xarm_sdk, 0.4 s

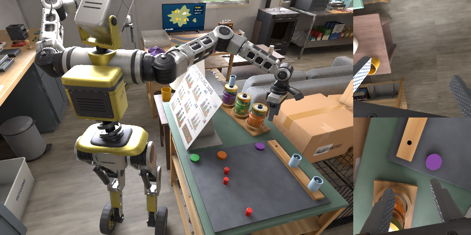R 131 -706 957, -6 -8 -100, -80 60 0, 50. L 478 86 1155, 0 0 -100, 0 100 0, 110. Base. Camera -659 -343 1530, 78 8 -62, 11 -99 1
right.set_servo_cartesian([130.9, -705.6, 956.8, 179.8, -5.7, -126.5])
right.set_gripper_position(385)
left.set_servo_cartesian([477.7, 85.9, 1155.4, -180.0, 0.0, -180.0])
left.set_gripper_position(850)
base.move(0.0, 0.0, 0.0)

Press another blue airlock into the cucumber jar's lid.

right.set_servo_cartesian([38.4, -760.7, 921.3, 179.9, -8.0, -104.6])
left.set_servo_cartesian([477.5, 86.0, 1155.5, -180.0, 0.1, -180.0])
